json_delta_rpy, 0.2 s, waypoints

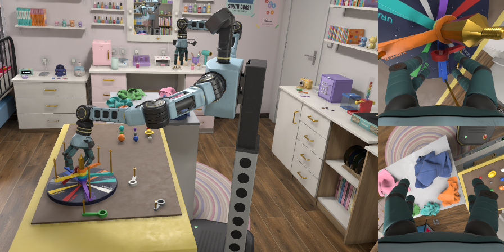R 354 -442 371, 0 0 -100, 0 100 0, 112, tips 19 -66 131, 19 66 131, -19 66 131, -19 -66 131. L 558 477 78, 13 26 -96, 58 76 29, 45, tips 18 31 131, 19 -30 131, -19 -31 131, -19 31 131. Base. Camera -134 1639 766, 18 -92 -36, -98 -22 5

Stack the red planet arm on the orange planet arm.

{"right": {"position": {"x": -0.2, "y": -0.1, "z": 0.0}}, "left": {"position": {"x": -0.1, "y": 0.4, "z": -8.1}, "rotation": {"roll": 0.0, "pitch": -0.1, "yaw": 0.0}, "thumb": {"thumb_x": 0.0, "thumb_y": 0.2, "thumb_z": 0.0}, "index": {"index_x": 0.0, "index_y": -0.4, "index_z": 0.0}, "middle": {"middle_x": 0.0, "middle_y": -0.4, "middle_z": 0.0}, "ring": {"ring_x": 0.0, "ring_y": 0.4, "ring_z": 0.0}}, "base": {"forward": 0.1, "left": 0.0, "turn_left": 0.0}}
